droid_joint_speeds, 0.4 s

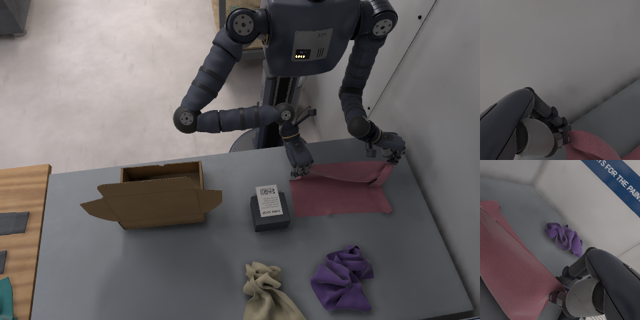R joints 52 41 -86 131 9 -77 73, 432 -56 123, 19 6 -98, 92 33 20, 0, tips 17 42 124, 22 52 126, 7 47 125, -13 47 122, -27 49 109. L joints 4 1 -20 119 -60 -109 76, 437 281 123, 23 31 -93, -12 -93 -34, 0, tips 16 -41 125, 23 -52 126, 4 -49 124, -12 -47 122, -27 -49 109. Torso joints 798. Base. Camera 956 -385 1196, -48 10 -87, 15 99 3

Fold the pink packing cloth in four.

[-0.20, -0.02, -0.11, 0.04, -0.18, -0.07, 0.07, 1.00, 0.000, 0.000, 0.000, 0.000, 0.000, 0.000, 0.000, 0.000, 0.000, 0.000, 0.000, 0.000, 0.000, 0.000, 0.000, -0.33, 0.04, -0.04, 0.07, -0.02, 0.12, 0.23, 1.00, 0.000, 0.000, 0.000, 0.000, 0.000, 0.000, 0.000, 0.000, 0.000, 0.000, 0.000, 0.000, 0.000, 0.000, 0.000, 0.000, 0.000, 0.000, 0.000]
